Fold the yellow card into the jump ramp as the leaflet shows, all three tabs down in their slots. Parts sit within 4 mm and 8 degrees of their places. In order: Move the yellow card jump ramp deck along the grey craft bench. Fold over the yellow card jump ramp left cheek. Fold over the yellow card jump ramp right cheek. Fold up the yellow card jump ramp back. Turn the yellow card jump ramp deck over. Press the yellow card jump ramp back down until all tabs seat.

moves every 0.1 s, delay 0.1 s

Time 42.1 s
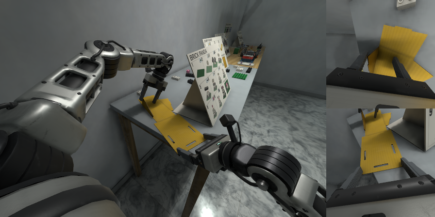C536 R525584316458557570586500551110e592583229 L480581379457587475574550545067e457521338 E538536

L500508501497500504490
L502510502
L503509503499500501485
L504510504
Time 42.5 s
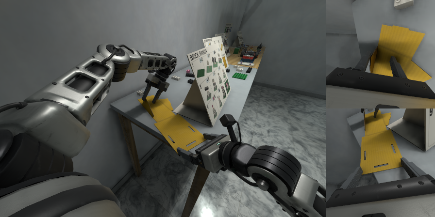C536 R525584316458557570586500551110e593583229 L481582380454584473572554543042e464523339 E538536

L504509504501500499495
L505510504503500495500
L504510504505500491496
L503511504506500489500
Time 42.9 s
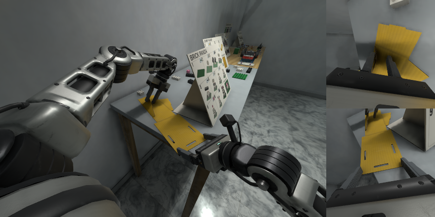C536 R525584316458557570586500551110e593583229 L483583381457586474574550544029e464524339 E538536

L503511503507499489500
L504511503507499489500
L504511504506500489500
L504511504506500489500
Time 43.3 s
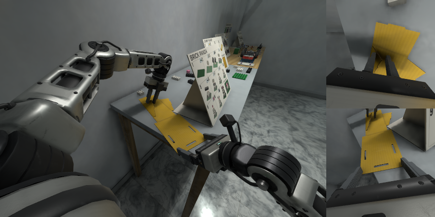C536 R525584316458557570586500551110e593583229 L483584381470594482580535548028e454521339 E538536

L504511504506500489503
L503512504507500488503
L503513504507500487503
L503512503505499491497
